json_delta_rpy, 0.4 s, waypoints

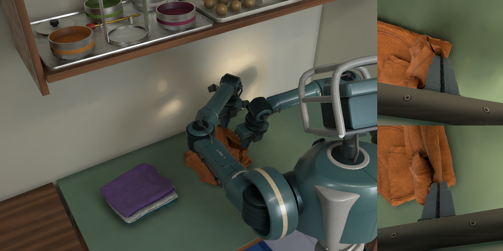R 469 34 108, 33 4 -94, 13 -99 1, 2. L 610 49 106, 17 2 -98, 13 -99 0, 3. Base. Camera -563 642 1075, 75 -29 -59, -38 -92 -4

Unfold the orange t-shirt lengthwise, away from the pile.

{"right": {"position": {"x": -0.3, "y": -0.3, "z": -0.1}, "rotation": {"roll": 0.1, "pitch": 0.0, "yaw": 0.0}, "grip": 0.04}, "left": {"position": {"x": -0.2, "y": -0.3, "z": 0.1}, "grip": 0.05}, "base": {"forward": 5.1, "left": -60.6, "turn_left": -0.2}}
